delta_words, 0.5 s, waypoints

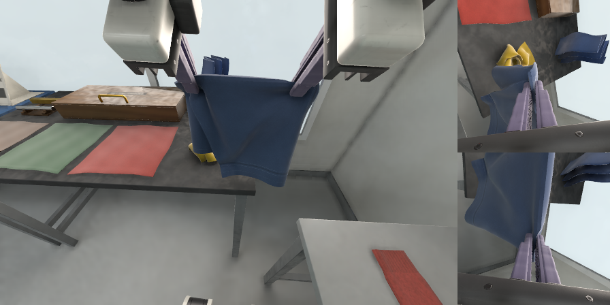R 128 101 287, 4 76 64, 9 -64 76, 7. L -71 103 306, 3 77 64, 9 -64 76, 7. Base. Head 6 43. Camera 441, 0 68 73, 100 0 0

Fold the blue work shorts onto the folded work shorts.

R left 1 near 1 tipaway 0 open 1 L left 1 up 1 near 1 cw 1 close 3 B500500464 E501500
